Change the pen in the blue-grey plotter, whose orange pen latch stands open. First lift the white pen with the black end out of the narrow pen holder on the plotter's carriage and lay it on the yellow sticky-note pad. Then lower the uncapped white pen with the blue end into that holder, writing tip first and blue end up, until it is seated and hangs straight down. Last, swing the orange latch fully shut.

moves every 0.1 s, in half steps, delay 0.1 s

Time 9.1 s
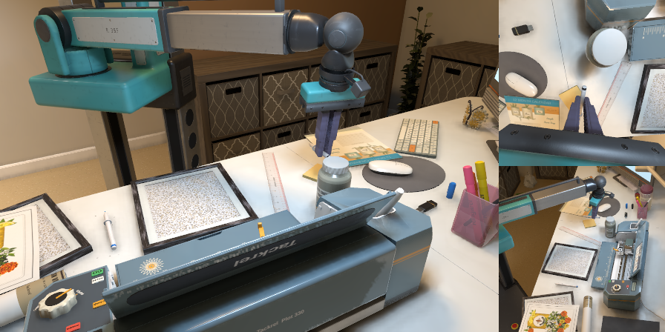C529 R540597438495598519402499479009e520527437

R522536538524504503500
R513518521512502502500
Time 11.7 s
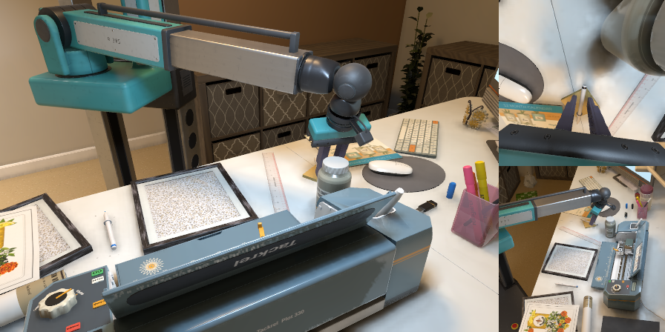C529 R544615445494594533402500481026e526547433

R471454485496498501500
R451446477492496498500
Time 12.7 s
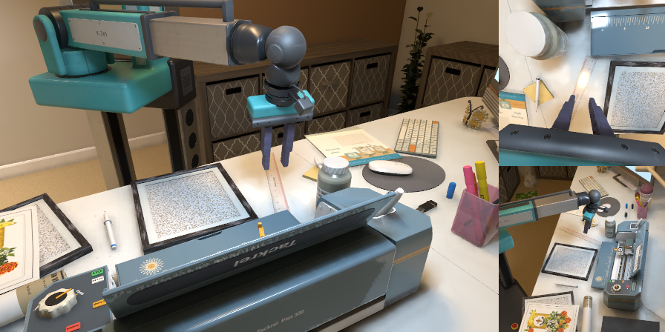C529 R508598428494598520404500473034e492530429

R397498454494492500500
R397498454496494501500
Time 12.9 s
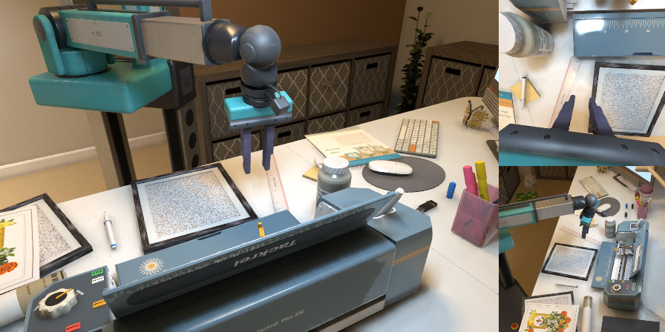C529 R497598423495598517405501470034e481529427

R397502454498494501500
R396506456499492502500
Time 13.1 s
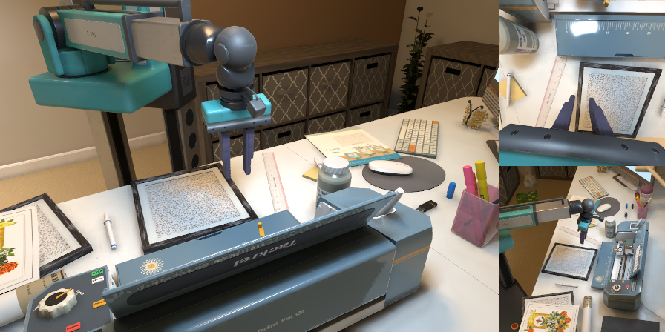C529 R487598418495599515405500467034e472529424

R396510456501492502500
R396512456504492501500
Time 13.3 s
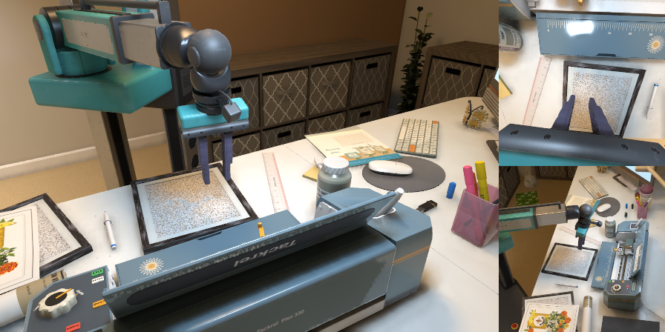C529 R476598413495599515406500465034e462529421

R396512456503492503500
R396512458503492503500
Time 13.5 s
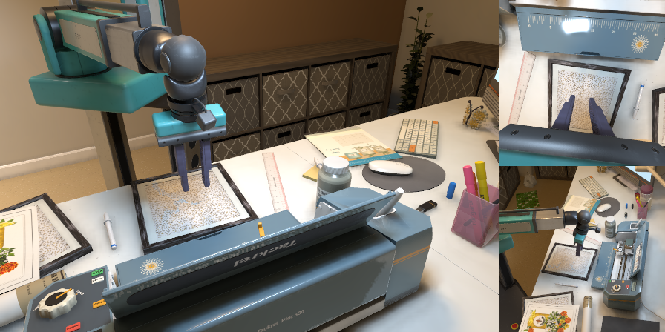C529 R465599408494598516407501462034e453530416

R396512458503492503500
R396512456503494503500
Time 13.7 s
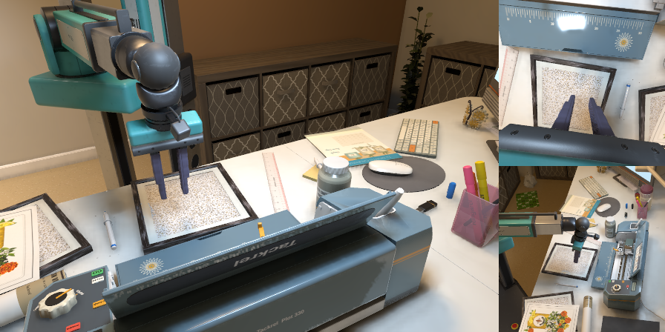C529 R454601404493598517409501460034e445532412

R398512457501494502500
R403512460501492502500
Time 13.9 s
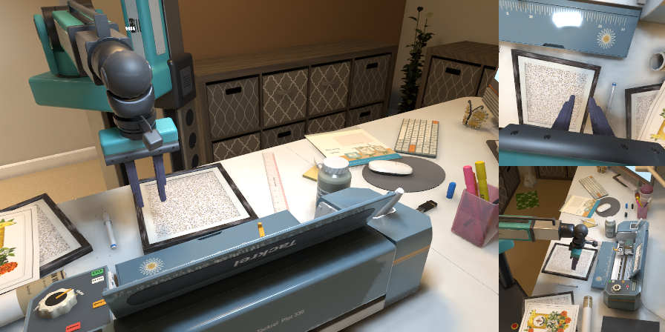C529 R443602399492598519410501457034e436533407

R418510467501494502500
R437508473501496502500
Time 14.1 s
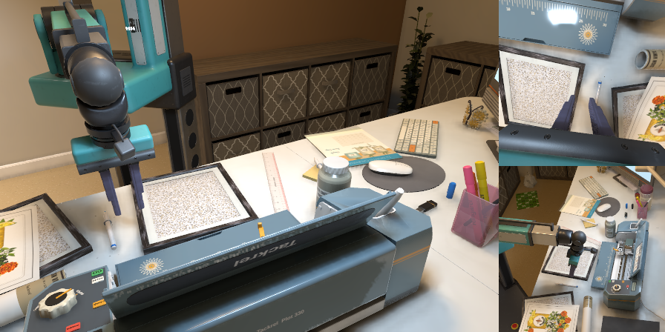C529 R435603396491598519410501456034e428534404

R465504485501496502500
hold
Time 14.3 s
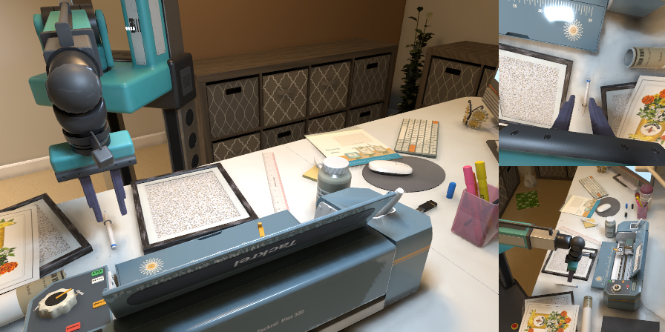C529 R426604391490598519411501454034e422535401

hold
hold
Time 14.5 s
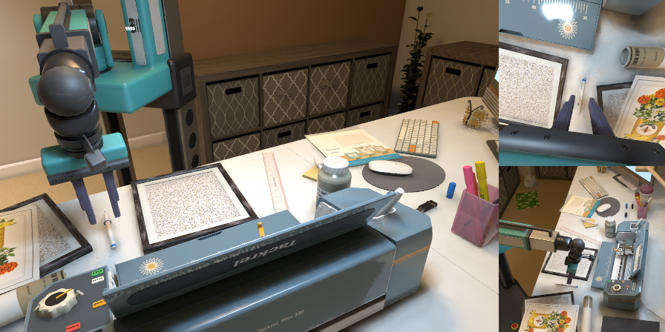C529 R424604391490597520412500453034e421535400

hold
hold
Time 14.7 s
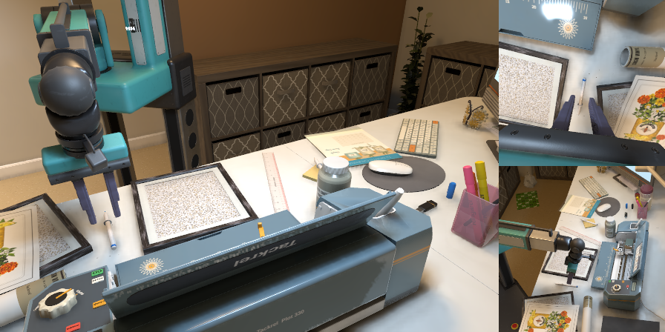C529 R424604391489597520412500453034e422535400

hold
R502500501
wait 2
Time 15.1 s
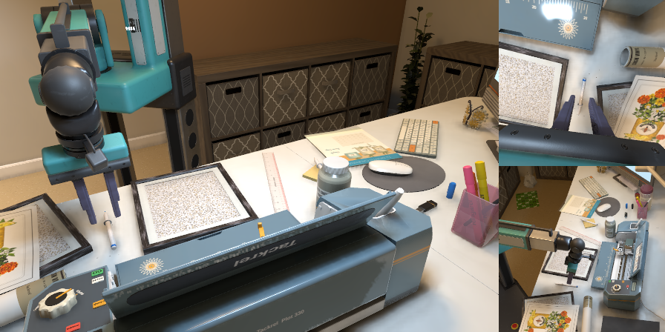C529 R424604391489597520412500453034e422535400

hold
R498520501502500501500
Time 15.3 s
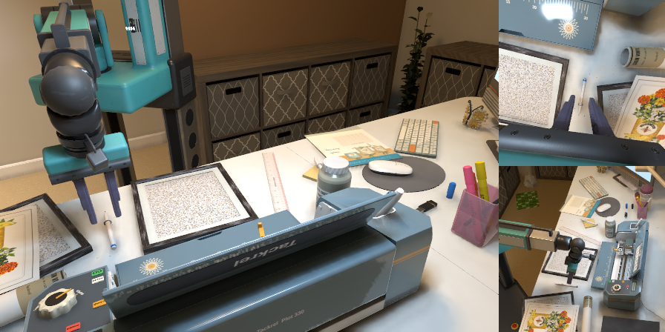C529 R425604391489597520412500453034e422535400

R497540503506500502500
R498552501507500504500
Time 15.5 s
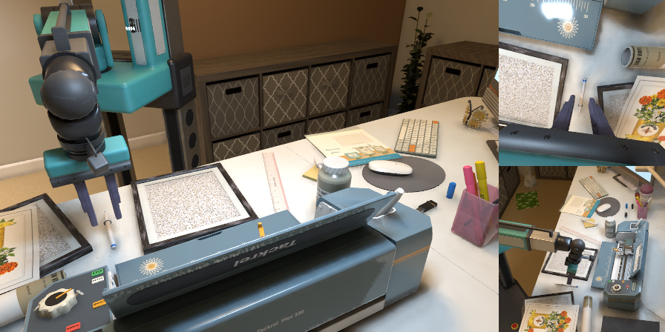C529 R424607391489597521412500453034e422536400

R498552501505500504500
R498540501
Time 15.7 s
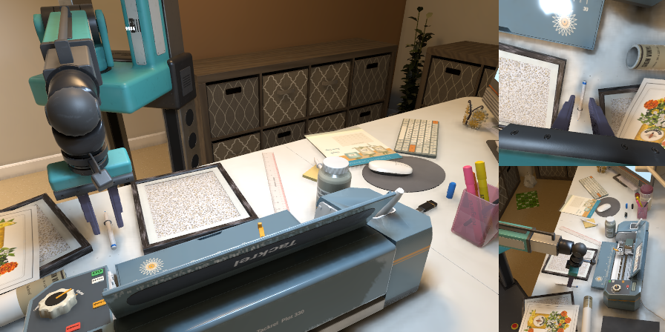C529 R424613391487596523412500453034e423542398

R499524502
R500510500
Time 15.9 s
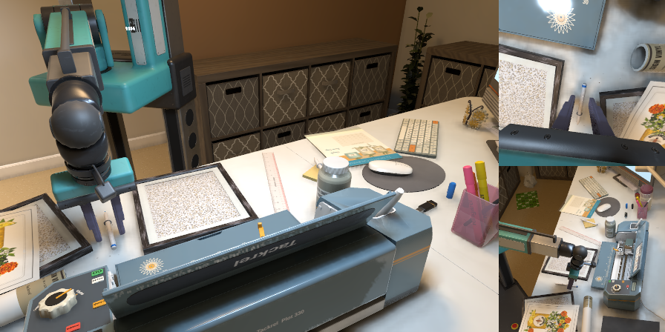C529 R424616392487596524412500453034e423546398

hold
R500500500502500501500
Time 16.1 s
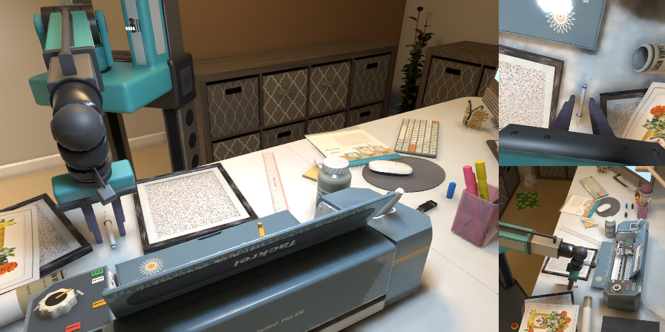C529 R424617392487596524412500453034e423547398

R500500500502500501466
hold
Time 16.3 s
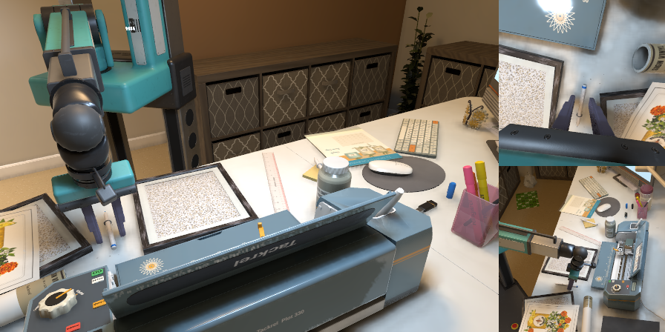C529 R424617392487596524412500453034e423547398

hold
hold
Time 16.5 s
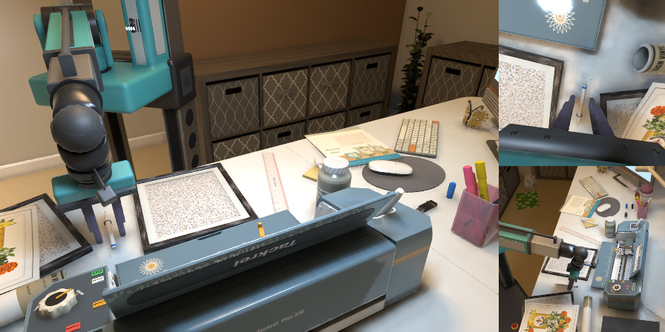C529 R424617392487596524412500453034e423547397

hold
hold
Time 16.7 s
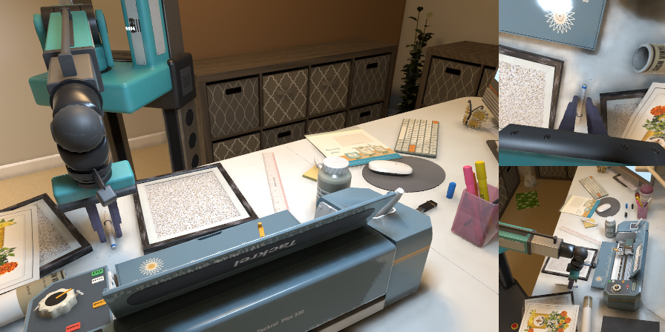C529 R424617392487596524412500453010e423547397

hold
hold
hold
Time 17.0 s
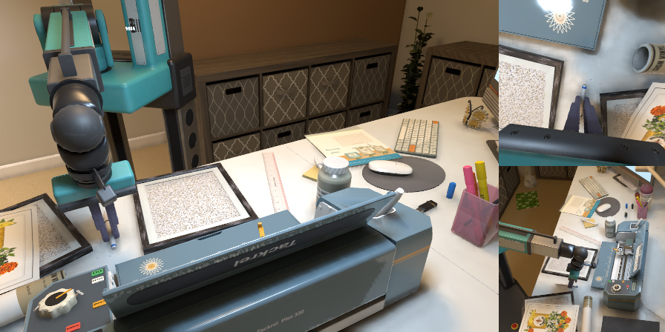C529 R424617392487596524412500453008e423547397

hold
R502482499498500499500
R509462497494502498500
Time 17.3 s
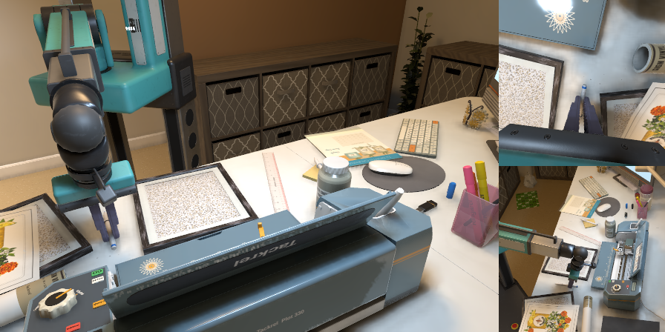C529 R424617392487596524412500453009e423547397

R523440492489502495500
R537426488482500490500
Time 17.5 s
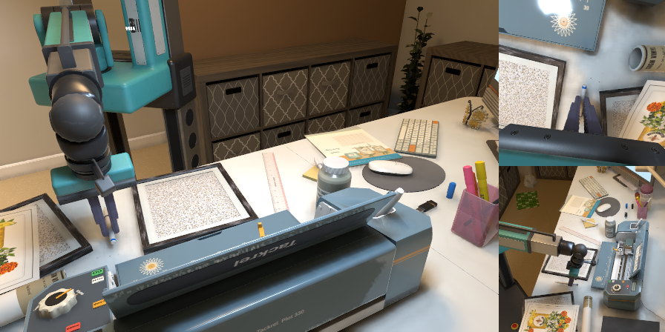C529 R425612391488597522411499454009e423544398

R551424482475500486500
R560430481469500484500
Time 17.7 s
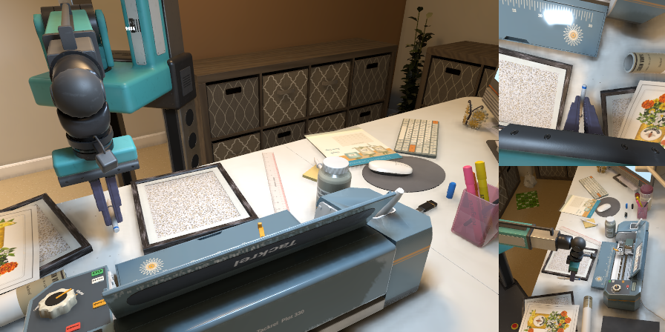C529 R430604390492599514412500453009e424536401

R567446478468500482500
R570460477468502482500
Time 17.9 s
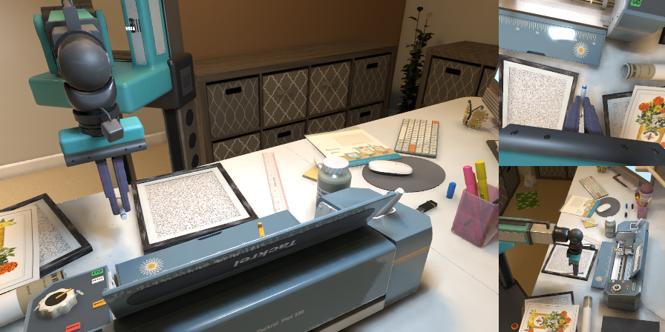C529 R436597388498600503412499453009e426529406

R570470477466502481500
R570476477465500483500
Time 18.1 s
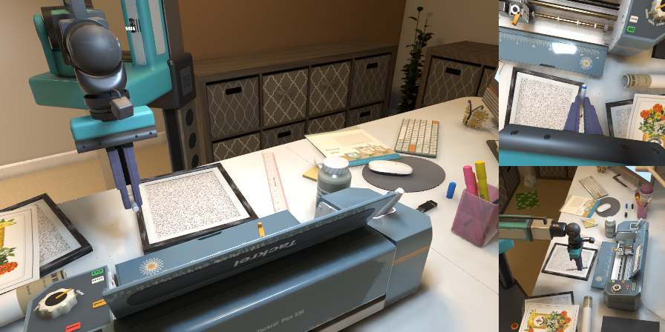C529 R442594386503600494411500454009e428525412

R570476477465500483500
R568474477466502481500
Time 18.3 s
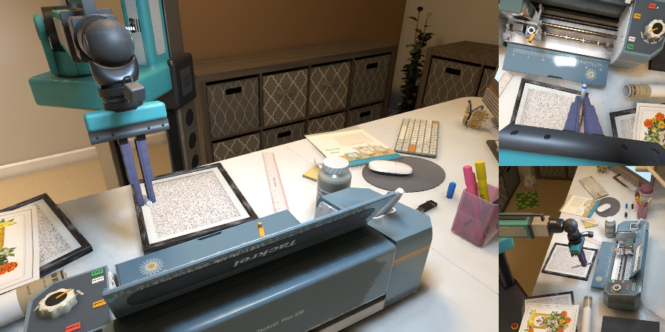C529 R451591383510597479411499454009e430524418

R567472478466502481500
R569472479465500483500
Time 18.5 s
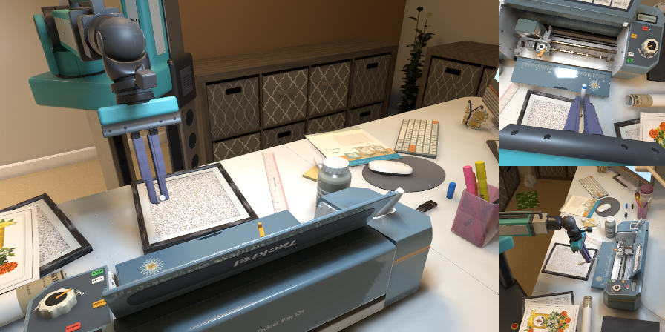C529 R458588381516593467411500455009e433524423

R570472477465500483500
R567472478466500481500
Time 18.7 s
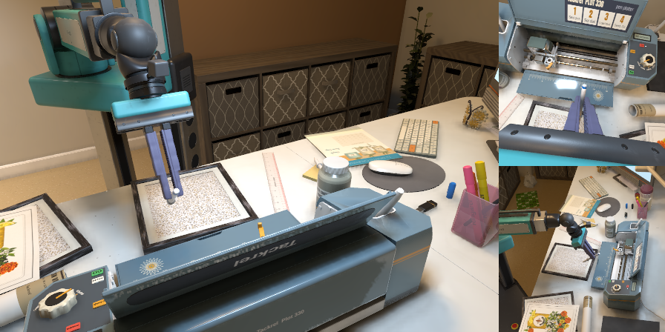C529 R466585379521587456411499455009e435525428

R567472478466500481500
R567470478463500483500
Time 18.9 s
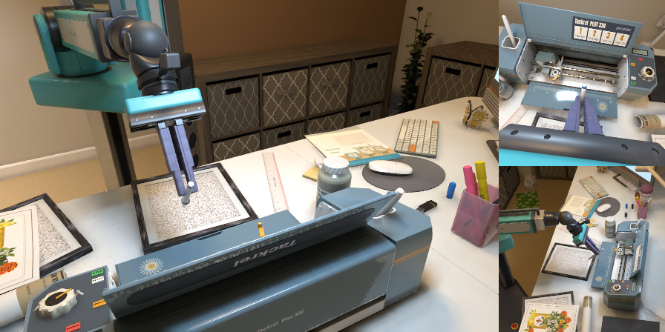C529 R473582376527580446410500455009e438526433

R566470480463502483500
R566468482465502483500
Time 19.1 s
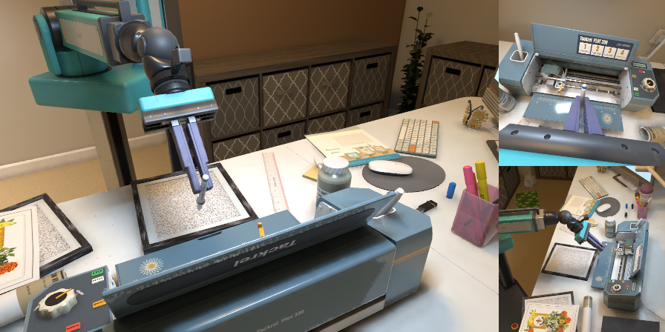C529 R480579374531570436410500456009e441529437

R566468480465500483500
R565468480465500483500
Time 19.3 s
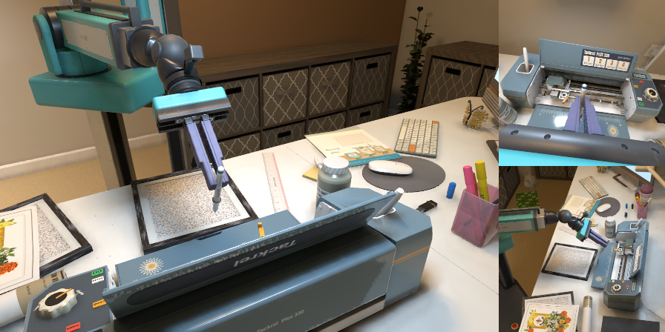C529 R487576372535560428410500457008e444532440

R560474482469500484500
R555478483471500487500
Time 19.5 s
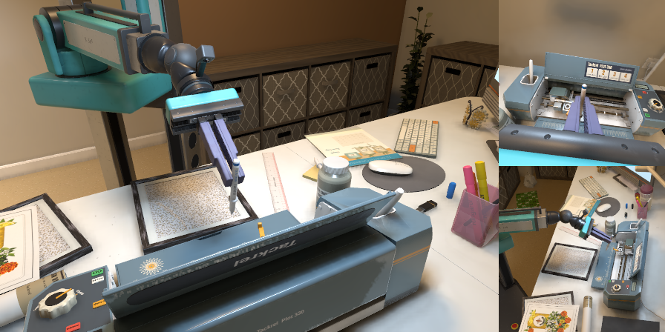C529 R494572370538548421410500457009e448536443

R550490480474500488500
R544504478476500489500
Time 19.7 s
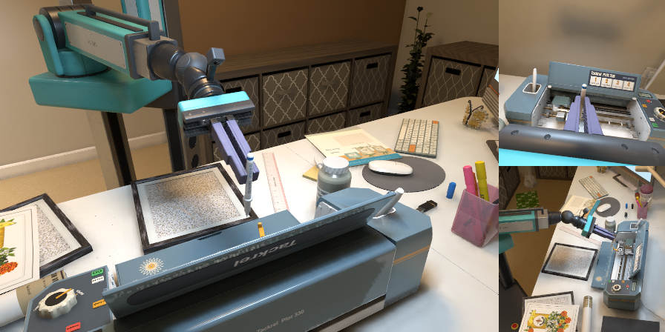C529 R499571369540538417410500457009e452540444

R536514477480500490500
R529518481485500493500
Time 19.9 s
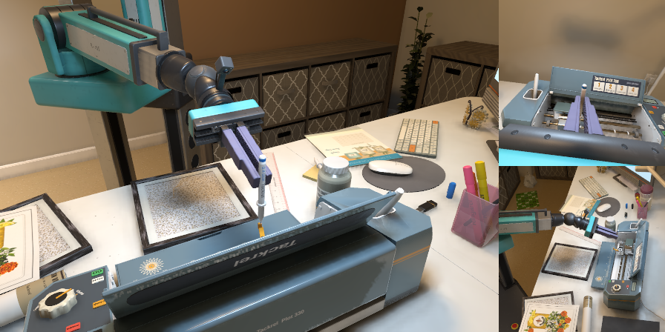C529 R504572366541530414410500457009e456545443

R519512487491500495500
hold
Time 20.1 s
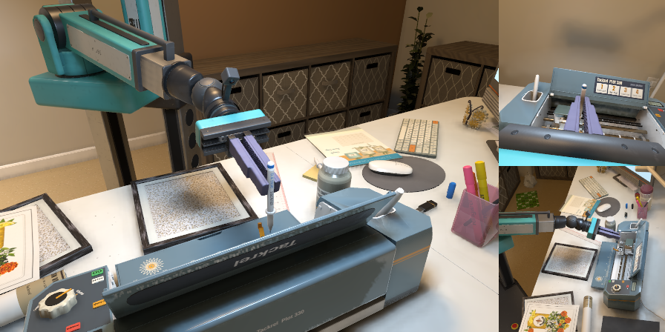C529 R507574365542525413410500457009e458551442

R501500498
hold
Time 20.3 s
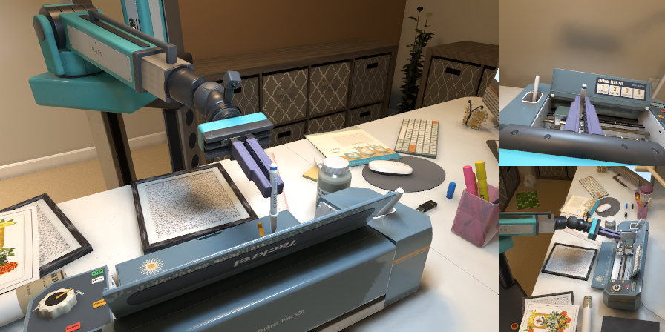C529 R507574364542524413410500457009e459552442

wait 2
R498500499
R497500497
hold
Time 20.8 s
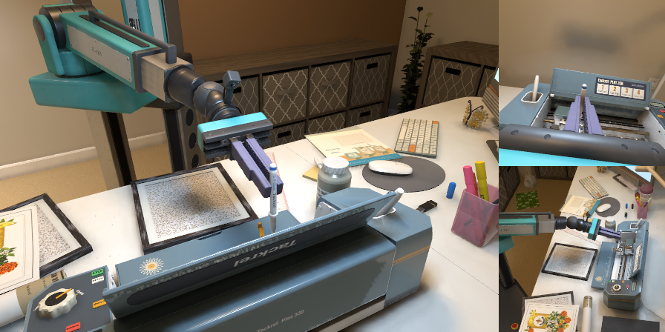C529 R507574364542524413410500457009e459552442

hold
hold
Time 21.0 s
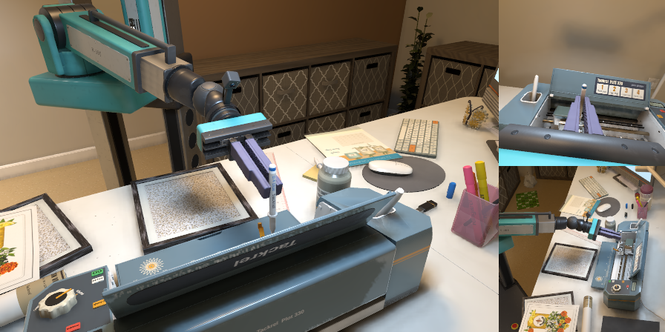C529 R507574364542524413410500457009e459552441

R500508500
R500518500
R500526500
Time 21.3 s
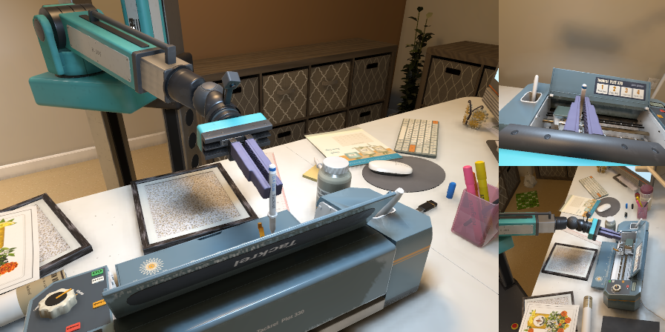C529 R507574364542524413410500457009e459553441

R500528500
R500528500
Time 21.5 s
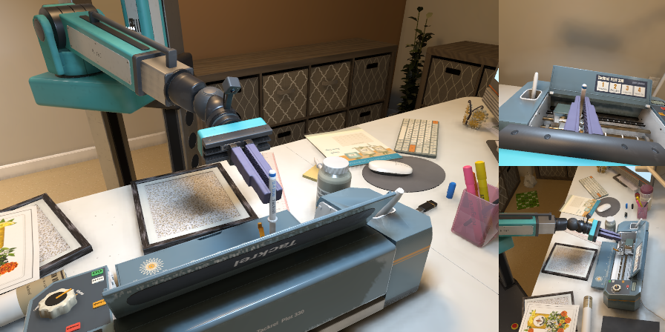C529 R507576364542524413410500457009e459555441

R500530500
R500532500
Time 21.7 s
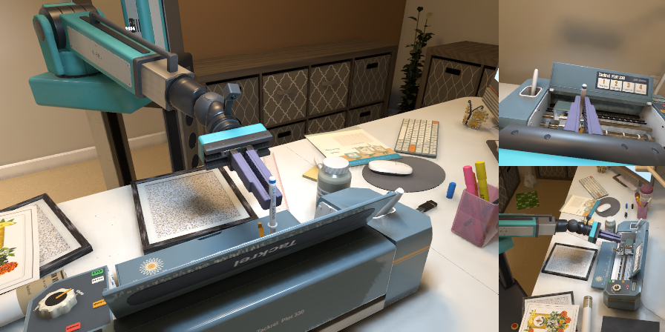C529 R507580364542524412410500457009e459558441

R500532500
R500528500
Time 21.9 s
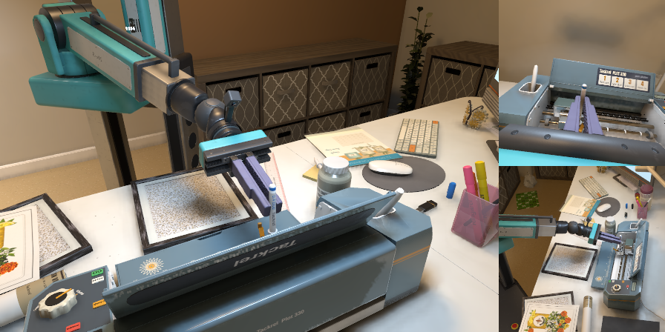C529 R507583364542524412410500457009e459560441

R500520500500500500537
hold
